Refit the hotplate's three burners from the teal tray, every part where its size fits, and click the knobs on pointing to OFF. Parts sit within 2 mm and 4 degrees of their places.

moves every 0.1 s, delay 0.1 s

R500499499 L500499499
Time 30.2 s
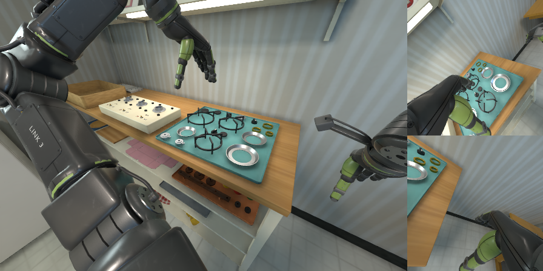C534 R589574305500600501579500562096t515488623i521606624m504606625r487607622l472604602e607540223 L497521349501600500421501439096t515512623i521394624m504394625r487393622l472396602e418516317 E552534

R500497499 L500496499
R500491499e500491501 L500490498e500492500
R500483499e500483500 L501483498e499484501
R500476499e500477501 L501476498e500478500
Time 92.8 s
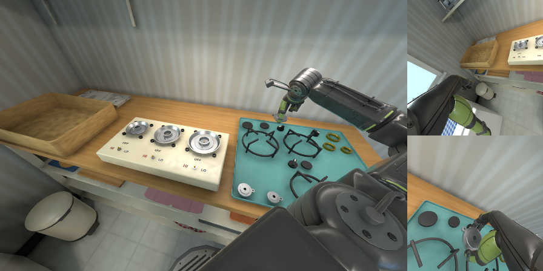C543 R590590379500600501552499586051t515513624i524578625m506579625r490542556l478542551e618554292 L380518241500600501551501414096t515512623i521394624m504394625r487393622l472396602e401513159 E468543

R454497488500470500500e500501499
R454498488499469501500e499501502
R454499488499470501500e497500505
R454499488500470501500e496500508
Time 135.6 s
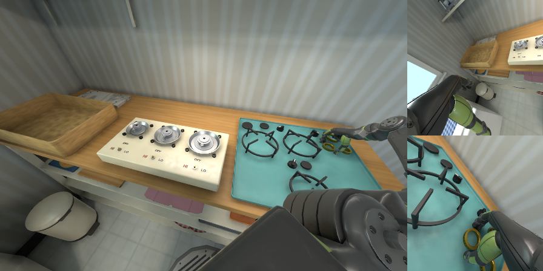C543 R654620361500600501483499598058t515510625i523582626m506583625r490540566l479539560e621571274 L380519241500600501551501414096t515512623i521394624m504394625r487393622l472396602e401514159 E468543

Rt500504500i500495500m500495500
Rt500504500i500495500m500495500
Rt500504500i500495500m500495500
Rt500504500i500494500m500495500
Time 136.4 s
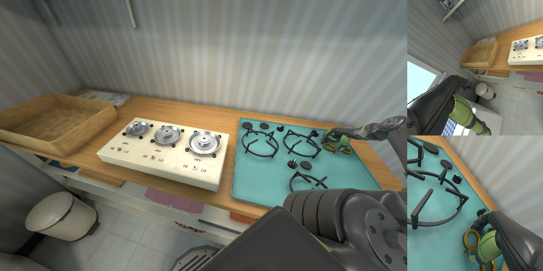C543 R654620361500600501483499598045t515514625i524574626m506574626r490540566l479539560e621571274 L380519241500600501551501414096t515512623i521394624m504394625r487393622l472396602e401514159 E468543

Rt500510499i499494499m500494499r500501498l500500498
Rt501518498i499492498m500491498r500500497
Rt501519497i499490498l501500497
Rt501519497i499489498m500490497r500500497
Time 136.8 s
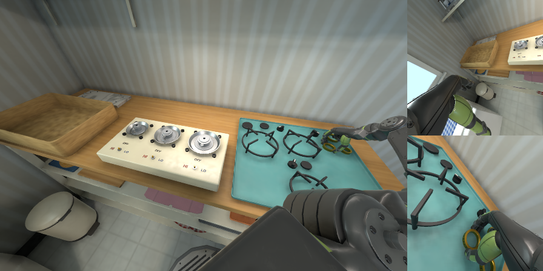C543 R654620361500600501483499598043t515515624i524573626m506573625r490540564l479539558e621571274 L380519241500600501551501414096t515512623i521394624m504394625r487393622l472396602e401514159 E468543

Rr500500497l501501498
Rr500500497l500500498
Rr500500497l500500498
hold
R499498500r500500497l500501498
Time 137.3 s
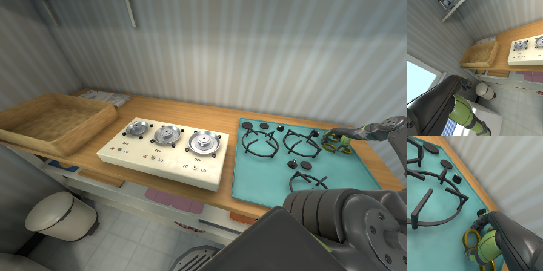C543 R654620361500600501483499598042t515516624i524573626m507573625r490540560l479540555e621571274 L380519241500600501551501414096t515512623i521394624m504394625r487393622l472396602e401514159 E468543

R499491500
R497480501500499500500
R487465501500497500500r499501498l500501498
R476454501500494499500e503491494
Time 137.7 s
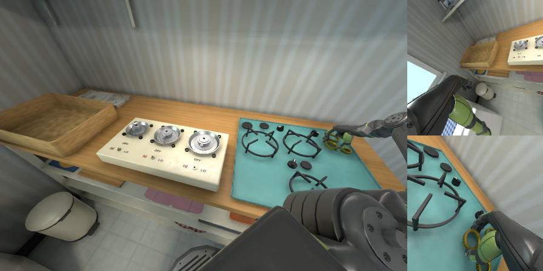C543 R653615361500600501481499598042t515515624i524572626m507573625r491540558l479541553e621569274 L380518241499600501551501414096t515512623i521394624m504394625r487393622l472396602e401514158 E468543

R462456501500492499500
R450463502500491500500t502519497r500502499
R443472502499491501500
R440479502499491501500
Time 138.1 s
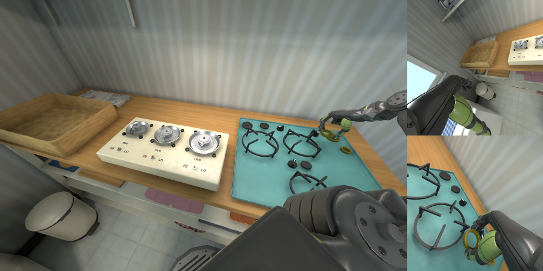C543 R635597361501600502470499595042t515515624i524572626m507573625r490542556l478541551e622566270 L380518241500600501551501414096t515512623i521394624m504394625r487393622l472396602e401513159 E468543

R437483502500490500500
R437487502500490500500e500499503
R437490502499490501500e499500509
R436491502499489501500e498500514
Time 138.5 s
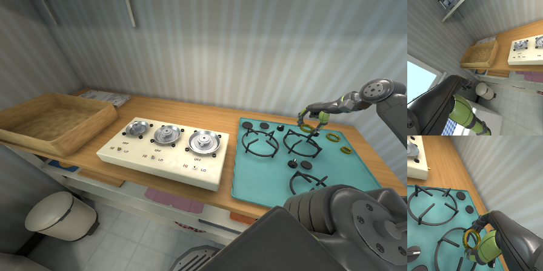C543 R608590362501600501456499590042t516515624i524572626m507573625r490542556l478541551e623564269 L380518241500600501551501414096t515512623i521394624m504394625r487393622l472396602e401513159 E468543

R436493502500489501500
R436495502500490501500
R436497502500490500500
R435497502500490500500
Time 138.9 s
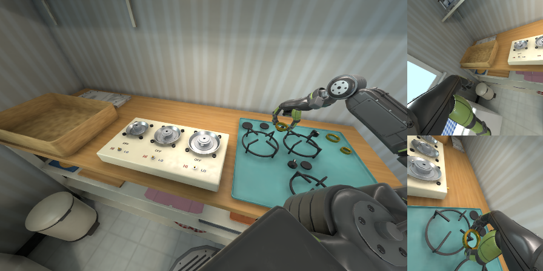C543 R581589363500600501442500582042t516515624i524572626m507573625r490542556l478541551e622563276 L380519241500600501551501414096t515512623i521394624m504394625r487393622l472396602e401514158 E468543

R435498502500490501500
R437498502500490501500
R437499502500490500500
R436499502500490500500
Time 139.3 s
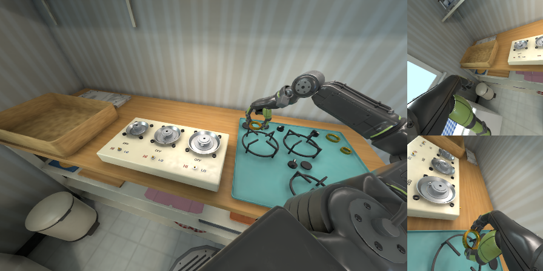C543 R552588364500600500430500572042t516515624i524572626m507573625r490542556l478541551e619558290 L380519241500600501551501414096t515512623i521394624m504394625r487393622l472396602e401514158 E468543

R437500502500490501500
R437500502500490500500
R436500501500490500500
R437501501500490501500
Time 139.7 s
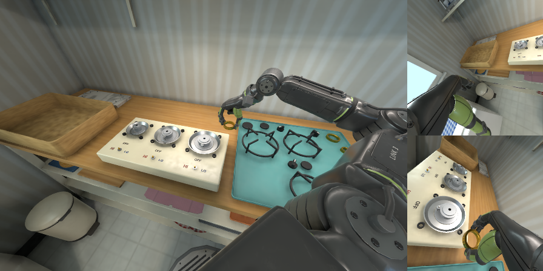C543 R524588365500600500420500560042t516515624i524572626m507573625r490542556l478541551e609553309 L380519241500600501551501414096t515512623i521394624m504394625r487393622l472396602e401514158 E468543

R437501502500490501500e459487538
R438502502500490500500
R437501502501490500500
R437503501501490500500
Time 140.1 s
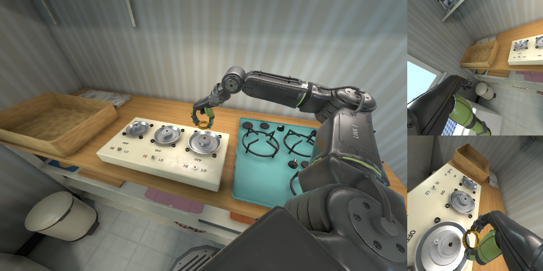C543 R497589366500600499412501547042t516515624i524572626m507573625r490542556l478541551e591548326 L380518241500600501551501414096t515512623i521394624m504394625r487393622l472396602e402513158 E468543

R437504501500490501500
R440504501500490501500
R447504501501491501500e450499515
R458504501501493500500e459498509
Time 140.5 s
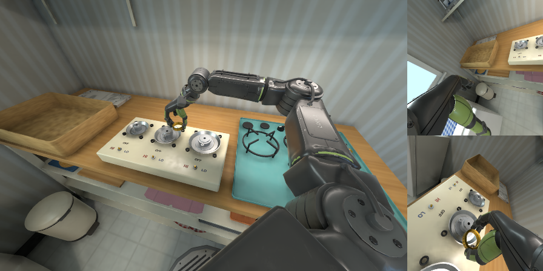C543 R472591366500600499406501534042t516515624i524572626m507573625r490542556l478541551e568547337 L380518241500600501551501414096t515512623i521394624m504394625r487393622l472396602e402513158 E468543

R475506500
R490507499500498501500
R499504500
hold
